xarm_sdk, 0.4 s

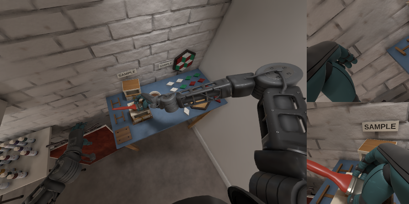R 509 -41 183, 2 66 -75, 100 1 3, 33, tips 15 23 124, 24 70 125, 6 70 125, -10 43 56. L 477 282 132, 39 1 -92, -92 1 -39, 96, tips 15 12 123, 21 -106 124, 4 -106 125, -12 -107 122. Camera 220 -25 737, 44 -18 -88, -38 -93 0
right.set_servo_cartesian([508.5, -40.9, 183.1, 177.5, -41.3, 92.1])
right.set_gripper_position(288)
right.move_thumb(14.6, 22.9, 124.1)
right.move_index(23.7, 70.5, 125.1)
right.move_middle(6.0, 70.4, 124.5)
right.move_ring(-10.1, 43.0, 55.9)
left.set_servo_cartesian([476.8, 281.8, 131.8, -157.0, 0.5, -90.2])
left.set_gripper_position(850)
left.move_thumb(15.2, 12.2, 122.7)
left.move_index(21.1, -106.3, 123.5)
left.move_middle(4.0, -106.4, 125.2)
left.move_ring(-12.4, -107.1, 121.6)

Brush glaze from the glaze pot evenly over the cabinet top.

right.set_servo_cartesian([507.4, 28.8, 183.3, 177.5, -41.5, 92.2])
right.set_gripper_position(157)
right.move_thumb(17.6, 55.0, 113.1)
right.move_index(21.8, 53.3, 120.2)
right.move_middle(5.3, 54.4, 118.7)
right.move_ring(-10.1, 43.1, 55.9)
left.set_servo_cartesian([476.8, 282.2, 131.9, -157.0, 0.5, -90.1])
left.move_thumb(15.1, 12.3, 122.6)
left.move_middle(4.1, -106.9, 124.9)
left.move_ring(-12.3, -107.1, 121.6)
